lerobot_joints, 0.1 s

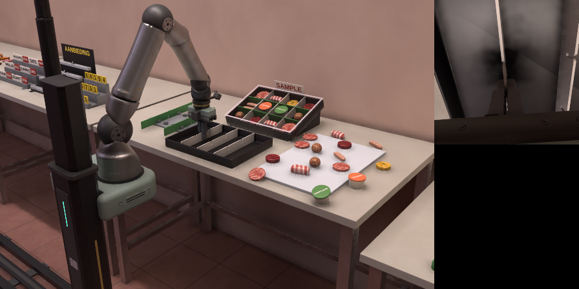R joints 24 23 29 124 -18 37 14, 449 4 26, 0 0 -100, 5 -100 0, 2. Torso joints 486. Base. Camera -832 -1302 762, 66 64 -39, 68 -73 -3
{"j1.pos": 24.1, "j2.pos": 22.7, "j3.pos": 28.5, "j4.pos": 123.9, "j5.pos": -18.0, "j6.pos": 37.2, "j7.pos": 14.4, "grip.pos": 2, "t1.pos": 486.5, "forward.pos": 0.0, "left.pos": 0.0, "turn_left.pos": 0.0}

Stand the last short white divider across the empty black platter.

{"j1.pos": 23.9, "j2.pos": 23.0, "j3.pos": 28.3, "j4.pos": 124.1, "j5.pos": -18.3, "j6.pos": 36.8, "j7.pos": 14.6, "grip.pos": 0, "t1.pos": 486.3, "forward.pos": 0.0, "left.pos": 0.0, "turn_left.pos": 0.0}
